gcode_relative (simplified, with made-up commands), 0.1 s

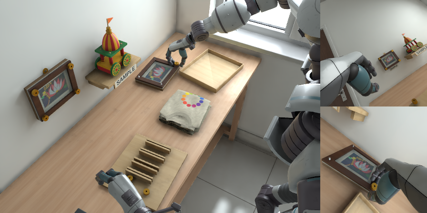R 794 -426 52, -1 -1 -100, 99 11 -1, 36, tips 21 30 153, 34 87 155, 9 86 154. L 534 472 247, 75 -15 -64, -63 13 -77, 24, tips 21 -35 153, 30 -80 155, 6 -80 155. Base. Camera 115 820 1112, 38 -60 -71, -85 -53 -1

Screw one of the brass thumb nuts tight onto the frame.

T1 G91 G1 X-0.3 Y0.5 Z-0.1 A-0.1 B0.4 C3.8 S35.4
T2 G91 G1 X0.0 Y0.0 Z0.0 A0.0 B0.0 C0.0 S24.3
